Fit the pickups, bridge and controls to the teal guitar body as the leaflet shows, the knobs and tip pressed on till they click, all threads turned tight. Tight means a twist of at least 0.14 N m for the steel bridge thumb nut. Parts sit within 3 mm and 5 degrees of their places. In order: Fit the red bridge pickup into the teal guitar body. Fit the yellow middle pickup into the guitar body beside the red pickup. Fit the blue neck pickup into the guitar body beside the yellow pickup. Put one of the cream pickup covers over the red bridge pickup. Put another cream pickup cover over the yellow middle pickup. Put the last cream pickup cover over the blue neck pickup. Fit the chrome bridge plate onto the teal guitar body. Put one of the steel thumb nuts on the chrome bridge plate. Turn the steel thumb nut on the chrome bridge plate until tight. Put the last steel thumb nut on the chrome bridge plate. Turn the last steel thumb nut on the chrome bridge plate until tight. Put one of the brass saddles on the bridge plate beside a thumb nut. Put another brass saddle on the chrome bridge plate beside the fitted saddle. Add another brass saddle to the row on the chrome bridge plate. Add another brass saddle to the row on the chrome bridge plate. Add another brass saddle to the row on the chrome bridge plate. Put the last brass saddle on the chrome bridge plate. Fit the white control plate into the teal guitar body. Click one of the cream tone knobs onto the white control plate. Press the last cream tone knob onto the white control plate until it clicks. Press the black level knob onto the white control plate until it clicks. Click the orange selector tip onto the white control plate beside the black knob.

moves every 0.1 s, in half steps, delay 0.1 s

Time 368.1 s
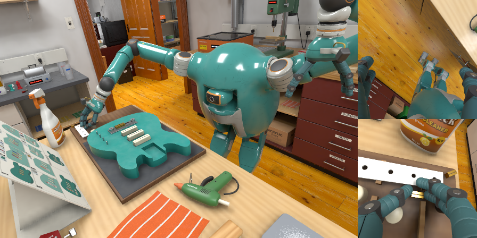C528 R371623488442575468431475568010t500485645i512506646m488517647e433551570 L591564395500600500401500514126t500575645i512426647m488426647e655536419

Rt500505498i500498499m500494498
Rt500502500i500501501m500496499
R500502500500500502500t500501500i500503502
Ri500502501
Rt500502499m500495498
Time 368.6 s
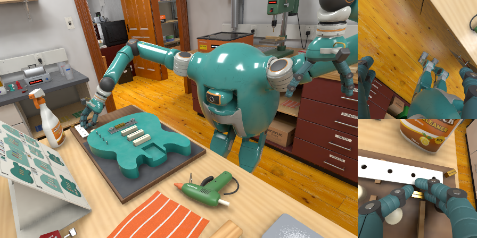C528 R371623489441574468431475568008t500486645i512505645m488517646e433551570 L591564395500600500401500514126t500575645i512426647m488426647e655536419

Rt500503499i500499499m500494498
R498500500t500504499i500498499m500493498
R498494500
R500484500
R500470500t500501499i500502501m500496499
R505454497500506500500
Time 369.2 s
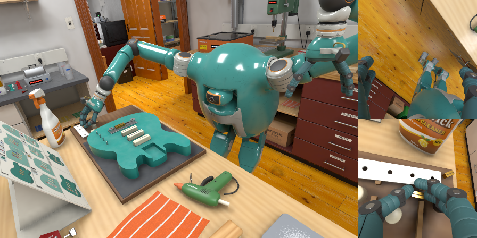C528 R371621489441574468431475568008t500486645i512504644m488517646e433551570 L591564395500600500401500514126t500575645i512426647m488426647e655536419

R514438492500520500500
R524436488500538500500
R531450483500556500500t500503499
R536466480500566502500t500504499i500499500m500495499e465488423
R538476478500570502500t500505499
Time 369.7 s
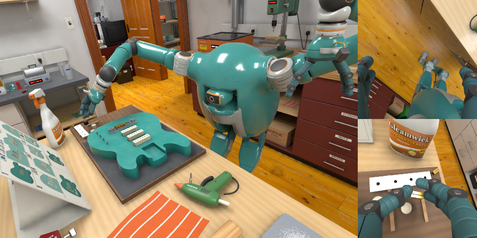C528 R377607487434575489457475587010t500485645i512506645m488516646e431550566 L591564396500600499401500514126t500575645i512426647m488426647e655536419

R538480478502570502500i500498499m500494498
R542490479502570500500t500506498i500497499m500493498
R542494479500570500500m500492497
R540498479502570500500
R540500479502570500500e495498400
